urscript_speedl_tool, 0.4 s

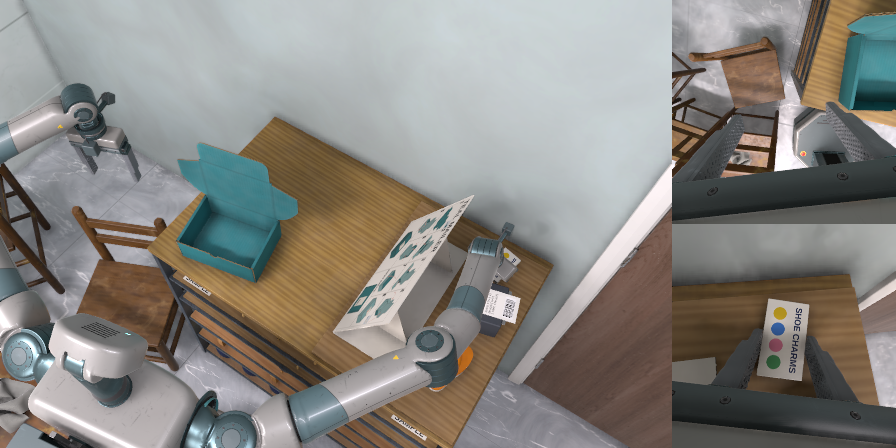R 465 1511 811, 38 86 33, 66 0 -75, 58. L -577 1278 960, 0 100 0, 98 0 -21, 110. Base. Camera 1544, 0 85 53, 100 0 0

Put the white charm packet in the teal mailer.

speedl(in_tool([0.049, 0.001, -0.082, 0.00, 0.00, 0.00]), a=5) # right
rq_move(144) # right
speedl(in_tool([0.000, 0.000, 0.000, 0.00, 0.00, 0.00]), a=5) # left
rq_move(35) # left
set_base([0.000, 0.000, 0.000])
